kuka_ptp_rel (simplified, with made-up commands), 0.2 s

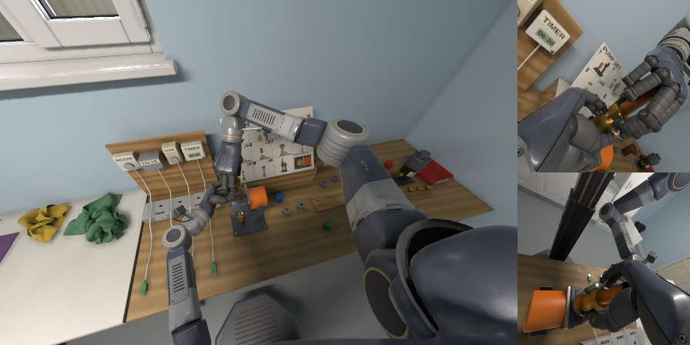R joints 11 86 -84 54 118 -103 -104, 476 -32 334, 1 0 -100, -88 48 0, 56, tips 15 11 125, 24 82 125, 6 81 125, -10 40 66, -21 39 60. L joints 81 -18 -73 94 73 -56 -2, 476 -33 295, 9 -100 0, -100 -9 -1, 29, tips 15 -27 124, 24 -70 125, 6 -71 125, -10 -43 56, -22 -42 51. Torso joints 780. Base. Head -14 49. Camera 109 -20 788, 64 -16 -75, -25 -97 0

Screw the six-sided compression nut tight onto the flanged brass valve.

R: PTP_REL {A1 -0.01, A2 -0.13, A3 0.33, A4 0.04, A5 -0.28, A6 -0.15, A7 0.12}
R: GRIP(45.7)
R: SET_thumb({thumb_x 0.0, thumb_y 4.9, thumb_z 0.0})
R: SET_index({index_x -0.2, index_y -5.6, index_z 0.0})
R: SET_middle({middle_x 0.0, middle_y -5.1, middle_z 0.0})
L: PTP_REL {A1 -0.03, A2 -0.01, A3 0.03, A4 0.07, A5 -0.04, A6 -0.02, A7 0.06}
L: GRIP(13.8)
